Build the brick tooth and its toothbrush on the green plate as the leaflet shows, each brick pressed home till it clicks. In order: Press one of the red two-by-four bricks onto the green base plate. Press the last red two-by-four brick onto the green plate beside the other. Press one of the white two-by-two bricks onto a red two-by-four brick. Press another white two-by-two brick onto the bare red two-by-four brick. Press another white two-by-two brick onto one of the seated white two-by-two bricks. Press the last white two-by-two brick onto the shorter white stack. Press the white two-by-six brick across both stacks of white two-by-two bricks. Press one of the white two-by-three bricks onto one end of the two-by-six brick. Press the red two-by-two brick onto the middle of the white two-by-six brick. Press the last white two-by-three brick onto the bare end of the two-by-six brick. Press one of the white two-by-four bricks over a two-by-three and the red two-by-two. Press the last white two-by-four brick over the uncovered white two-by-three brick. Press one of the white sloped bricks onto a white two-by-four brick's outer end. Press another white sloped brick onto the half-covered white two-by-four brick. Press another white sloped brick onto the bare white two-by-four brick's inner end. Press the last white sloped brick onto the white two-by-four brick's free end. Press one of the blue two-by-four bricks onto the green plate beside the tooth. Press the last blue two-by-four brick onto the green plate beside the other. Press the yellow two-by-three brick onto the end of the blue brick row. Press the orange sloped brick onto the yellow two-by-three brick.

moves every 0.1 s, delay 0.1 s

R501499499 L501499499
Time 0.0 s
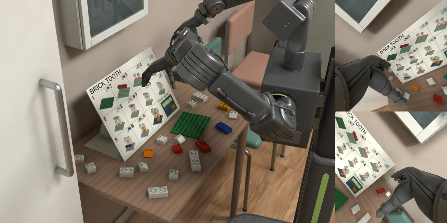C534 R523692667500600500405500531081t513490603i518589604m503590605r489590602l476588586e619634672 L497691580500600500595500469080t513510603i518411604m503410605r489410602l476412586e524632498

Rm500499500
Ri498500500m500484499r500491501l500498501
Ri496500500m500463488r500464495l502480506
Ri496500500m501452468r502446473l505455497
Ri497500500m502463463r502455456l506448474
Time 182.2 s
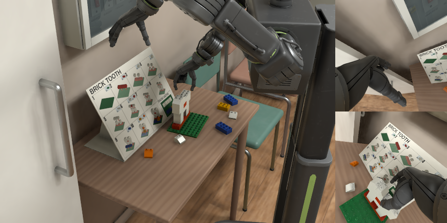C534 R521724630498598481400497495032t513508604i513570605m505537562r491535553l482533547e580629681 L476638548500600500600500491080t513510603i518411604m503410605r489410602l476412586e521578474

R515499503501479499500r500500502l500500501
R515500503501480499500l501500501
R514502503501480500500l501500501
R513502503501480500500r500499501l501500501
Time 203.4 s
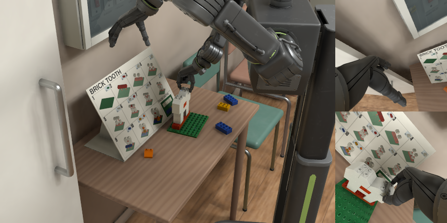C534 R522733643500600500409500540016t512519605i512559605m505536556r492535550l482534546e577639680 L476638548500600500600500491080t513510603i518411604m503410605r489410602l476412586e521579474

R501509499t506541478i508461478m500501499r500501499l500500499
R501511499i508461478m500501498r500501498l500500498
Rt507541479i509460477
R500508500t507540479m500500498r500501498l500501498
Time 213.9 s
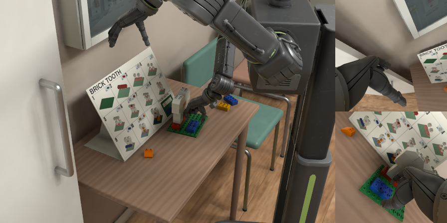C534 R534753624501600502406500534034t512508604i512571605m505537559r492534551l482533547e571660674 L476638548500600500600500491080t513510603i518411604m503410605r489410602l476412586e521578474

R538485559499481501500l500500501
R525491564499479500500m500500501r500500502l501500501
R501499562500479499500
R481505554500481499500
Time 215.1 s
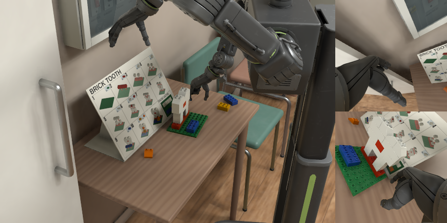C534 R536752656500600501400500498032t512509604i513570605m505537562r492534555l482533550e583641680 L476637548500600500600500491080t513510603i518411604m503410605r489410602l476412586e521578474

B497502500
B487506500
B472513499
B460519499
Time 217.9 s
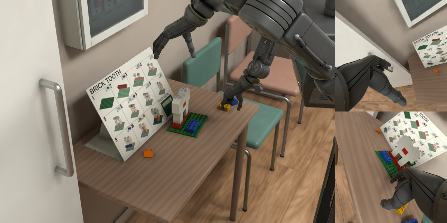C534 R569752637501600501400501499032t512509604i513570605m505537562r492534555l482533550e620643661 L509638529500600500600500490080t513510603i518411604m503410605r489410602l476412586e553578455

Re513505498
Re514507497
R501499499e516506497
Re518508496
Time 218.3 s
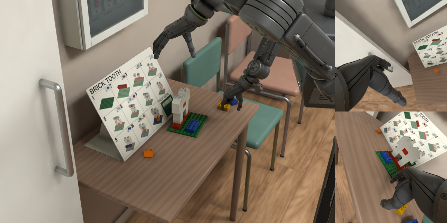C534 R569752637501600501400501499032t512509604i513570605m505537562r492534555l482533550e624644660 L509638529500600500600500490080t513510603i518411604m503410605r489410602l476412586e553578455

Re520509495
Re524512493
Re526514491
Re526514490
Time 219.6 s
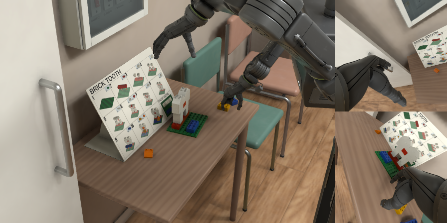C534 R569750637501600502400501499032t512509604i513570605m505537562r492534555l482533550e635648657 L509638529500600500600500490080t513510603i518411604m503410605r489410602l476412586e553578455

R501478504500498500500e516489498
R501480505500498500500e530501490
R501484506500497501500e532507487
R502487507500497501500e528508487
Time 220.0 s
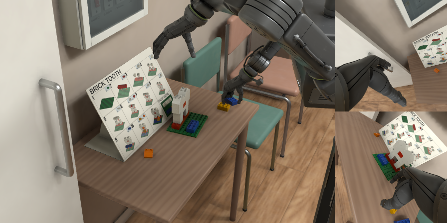C534 R569744639501600501400501497032t512509604i513570605m505537562r492534555l482533550e641646655 L508638529500600500600500490080t513510603i518411604m503410605r489410602l476412586e553578455

R502490509500496501500e522507489
R502492512500496500500e518507490
R502494515500495500500e515507491
R503495518500494500500e511505493
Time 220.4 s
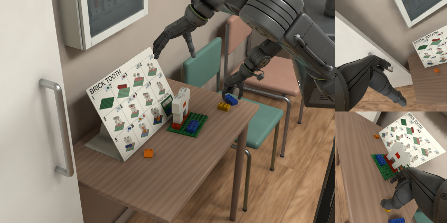C534 R570741643501600501400501492032t512509604i513570605m505537562r492534555l482533550e648648652 L508638529500600500600500490080t513510603i518411604m503410605r489410602l476412586e553578455

R504497521500493501500e506503496
R505500526500493501500e502500499
R506504532500493500500e501506498
R507508540500492500500e505524489
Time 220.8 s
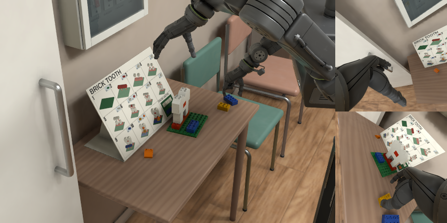C534 R571742653501600501401501484032t512509604i513570605m505537562r492534555l482533550e649649651 L509638529500600500600500490080t513510603i518411604m503410605r489410602l476412586e553578455

R508515547500489500500e503540483
R509522549499484501500
R509530548499479501500
R507532539499479501500
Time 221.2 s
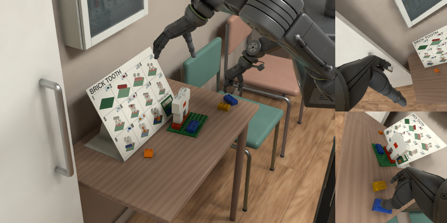C534 R574750669501600500406501467032t512509604i513570605m505537562r492534555l482533550e648663646 L509637529500600500600500490080t513510603i518411604m503410605r489410602l476412586e553578455

R504530525500484501500
R502523512
R501513504
hold
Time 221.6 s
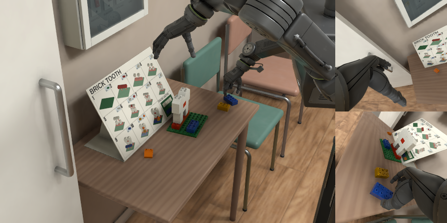C534 R575757674500600499410500457032t512509604i513570605m505537562r492534555l482533550e639672644 L508638529500600500600500490080t513510603i518411604m503410605r489410602l476412586e553578455

hold
R501500499
hold
hold
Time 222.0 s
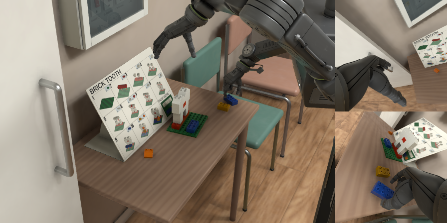C534 R575757674500600500410500457032t512509604i513570605m505537562r492534555l482533550e639672644 L509638529500600500600500490080t513510603i518411604m503410605r489410602l476412586e553578455

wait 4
R501499500
hold
hold
R501498499
hold
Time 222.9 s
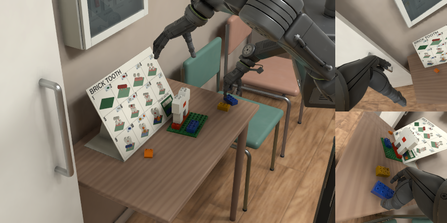C534 R575757674500600500410500457032t512509604i513570605m505537562r492534555l482533550e639672644 L509638529500600500600500490080t513510603i518411604m503410605r489410602l476412586e553578455

hold
R501499499
R501502499500497500500t500505500i499495500
R501507498500492500500
R500511498500489500500t500505500i500495500
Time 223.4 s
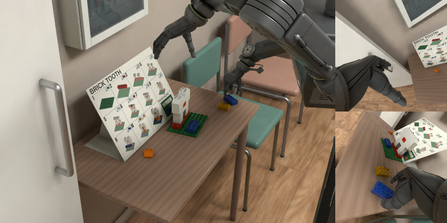C534 R575757674500600500410500456030t512510604i512568605m505537562r492534555l482533550e638673644 L509638529500600500600500490080t513510603i518411604m503410605r489410602l476412586e553578455

R500513498t500504500i500495500
R500511499t500504500i500495500
R501507499i500496500
Rt501503500i501496500
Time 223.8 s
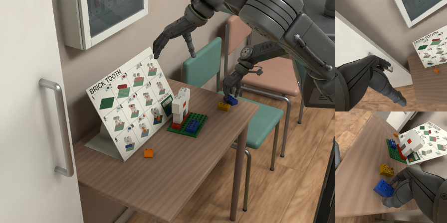C534 R575762674500600500415500448021t513516604i512562605m505537562r492534555l482533550e633676643 L508638529500600500600500490080t513510603i518411604m503410605r489410602l476412586e553578455

Rt501513498i502486497m500500498r500500498l501500498
Rt500499500i500499500m500500501r500500501l501500500
Rt500505499i500494499m500499500r500500499l500500499
Rt501509498i501491498m500500497r500500498l500500498
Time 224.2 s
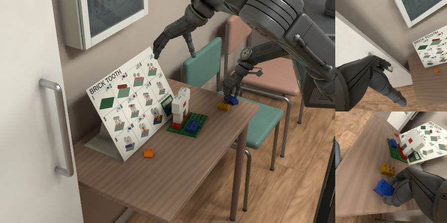C534 R575762674500600500415500448018t513517604i513559605m506537561r492534555l482533550e633676643 L509638529500600500600500490080t513510603i518411604m503410605r489410602l476412586e553578455

Rt501508499i501493499m500500497l501500498
Rt500506499m500500497r500500498l501501498
Rt500504500i500496500m500500497r500500498l501500498
R501498499i500496499r500500498
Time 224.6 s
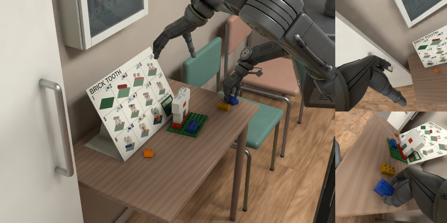C534 R575762674500600500415500448017t513518604i513559605m506537558r492534552l483533547e633676643 L509638529500600500600500490080t513510603i518411604m503410605r489410602l476412586e553578455

R500491498r500501498l500500498
R498483497500502500500l500501499
R488473488500508500500t500505499
R477467477500516500500e524472510
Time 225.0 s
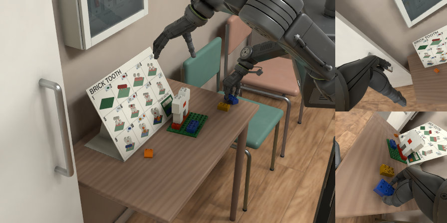C534 R574759673500600500414500449017t513518604i513558605m506537556r492534550l482533545e637673644 L508638529500600500600500490080t513510603i518411604m503410605r489410602l476412586e553578455

R464469464500521500500e517470513
R455475455500523501500e502470518
R448483450499519502500e484475520
R446488449499514502500e471482519
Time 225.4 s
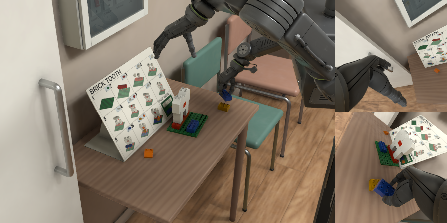C534 R561750661502600501404502472017t513518604i513559605m506537556r492534550l482534546e639663650 L509638529500600500600500490080t513510603i518411604m503410605r489410602l476412586e553578455

R450492453499512502500e471498510
R457495459499514501500e483519494
R464499463499521501500
R469502466500529501500
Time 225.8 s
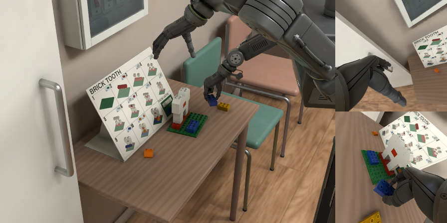C534 R546749647501600499401501487017t513518604i513559605m506537556r492534550l482534546e632667650 L508638529500600500600500490080t513510603i518411604m503410605r489410602l476412586e553578455

R472507470501536502500
R474511473501540501500
R480517479501534501500
R487520485501525500500
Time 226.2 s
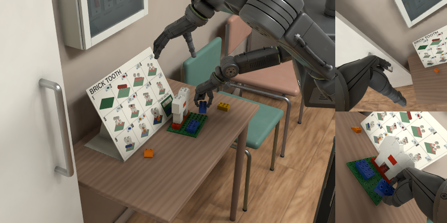C534 R537752638500600499403500526017t513518604i513559605m506537556r492534550l482534546e632689630 L509638529500600500600500490080t513510603i518411604m503410605r489410602l476412586e553578455

R494520491501514500500
R498517495
R500511498
hold
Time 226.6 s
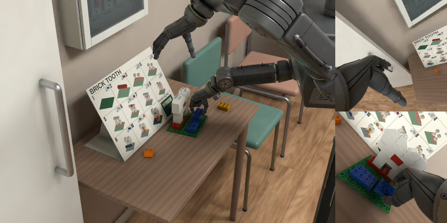C534 R535757635500600500407500538017t513518604i513559605m506537556r492534550l482534546e630695621 L508638529500600500600500490080t513510603i518411604m503410605r489410602l476412586e553578455

hold
hold
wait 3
R500499497
R499500496500500499500
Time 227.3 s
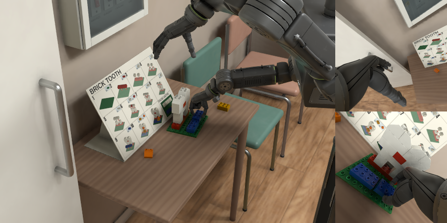C534 R535758635500600500407500538017t513518604i513559605m506537556r492534550l482534546e629695621 L509638529500600500600500490080t513510603i518411604m503410605r489410602l476412586e553578455

hold
R500501498
R500502499
R500502499
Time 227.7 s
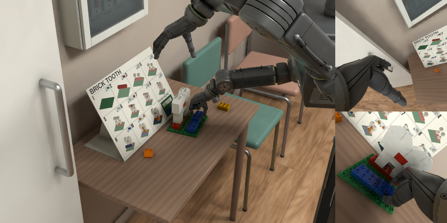C534 R535759635501600500407501538017t513518604i513559605m506537556r492534550l482534546e629696620 L508638529500600500600500490080t513510603i518411604m503410605r489410602l476412586e553578455

R501502499
R501502499
hold
hold
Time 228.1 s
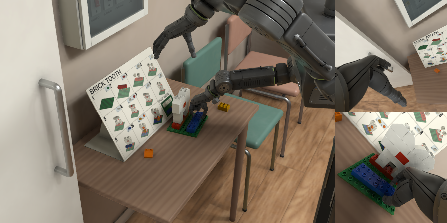C534 R535760634501600500407501538017t513518604i513559605m506537556r492534550l482534546e628696620 L509638529500600500600500490080t513510603i518411604m503410605r489410602l476412586e553578455

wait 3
R501504500t501514497i502486497m500500501
R501508500t502528490i504472489
R501512499t505540481i507462479m500500499r500501499l500500499
R501514499t505540480m500500498r500501498
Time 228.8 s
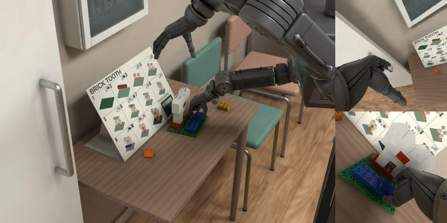C534 R535760635501600500407501538015t513519604i516557605m506537557r492535550l482534545e628696620 L509637529500600500600500490080t513510603i518411604m503410605r489410602l476412586e553578455

R501514499499499500500i504463479l500500498
R501512500m500500498r500501498
R501511500l500501499
hold
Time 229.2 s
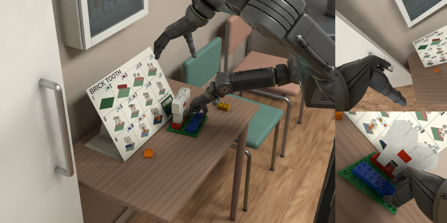C534 R535762634500600500407500537014t512520603i513557604m506537554r492536548l482534544e628696620 L509637528500600500600500490080t513510603i518411604m503410605r489410602l476412586e552578455

Rt506539481m500501499r499500499l500501499
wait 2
R501505500t502522493i503479493
R501500500t500501500i500500501m500499500r501500500l500500501
R501499500t500499500i500501500
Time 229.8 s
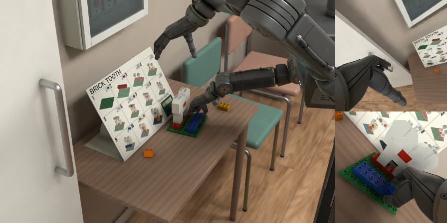C534 R535761634500600499407501537016t512519604i512558605m506538553r491536547l482535543e628696620 L509638529500600500600500490080t513510603i518411604m503410605r489410602l476412586e552578455

R501499500t500499500i500501500
R501497500t500499500i500502500
R502493500t500499500i500502500
R502487500t501491500i501510500m500500504r500499501l501499502
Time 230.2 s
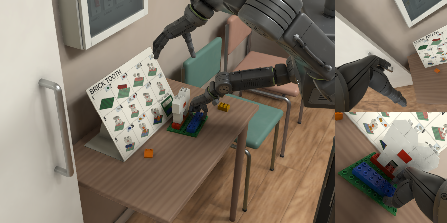C534 R535761634501600499407501537019t511517604i512560605m506537553r492536547l481535543e628696620 L508638529500600500600500490080t513510603i518411604m503410605r489410602l476412586e553578455

R502479500500497500500t501490500i500511500m500500505r500498505l500499503
R508473500500485500500t501493500m500501506r499500504l501498504
R515469500500471500500i500503500m500500505r499499503l500499503
R523473501500459500500t500500501m500500504r500500502l501499503
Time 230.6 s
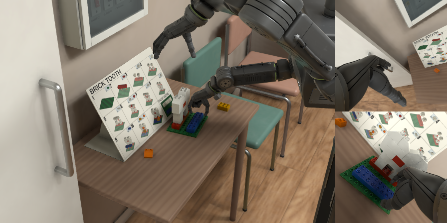C534 R537752635501600500402501519033t513508604i512571605m506537560r491534552l482533548e632691628 L508638529500600500600500490080t513510603i518411604m503410605r489410602l476412586e553578455

R527480503500453500500
R527487508499456500500r500500502
R526491514499463500500l500500501
R523493521500472500500r500500502l500500501
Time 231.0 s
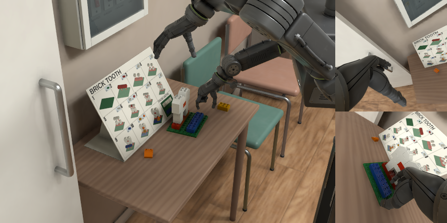C534 R545748636501600500403501476033t512508605i513570605m506537562r492534554l482533549e630667650 L509637529500600500600500490080t513510603i518411604m503410605r489410602l476412586e553578455

R521494526501478500500
R521495530501480500500
R523497532500477500500
R528500534499470501500
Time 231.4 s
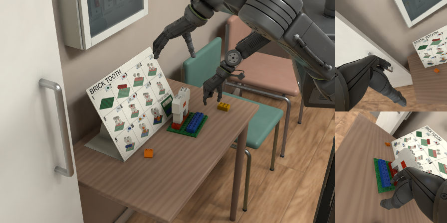C534 R552747646502600501412502452033t512508605i513570605m506537562r492534555l482533550e628656656 L508638529500600500600500490080t513510603i518411604m503410605r489410602l476412586e553578455

R532505535499463501500
R533513532499459501500
R531520527499459501500
R522524517499469501500
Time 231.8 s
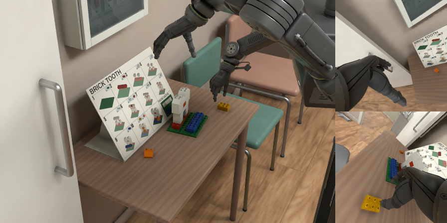C534 R563752658500600500443500418033t512508605i513570605m506537562r492534555l482533550e628664652 L509638529500600500600500490080t513510603i518411604m503410605r489410602l476412586e553578455

R513523508500481500500
R506516502
hold
hold
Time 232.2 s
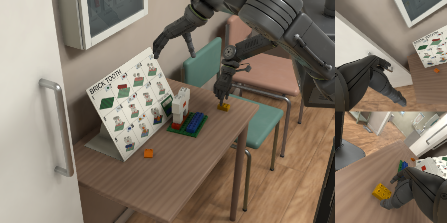C534 R565757659500600500453500412033t512508605i513570605m506537562r492534555l482533550e624670649 L508638529500600500600500490080t513510603i518411604m503410605r489410602l476412586e553578455

hold
hold
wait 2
R502505500t500505500i500494501
R503511501t500509500
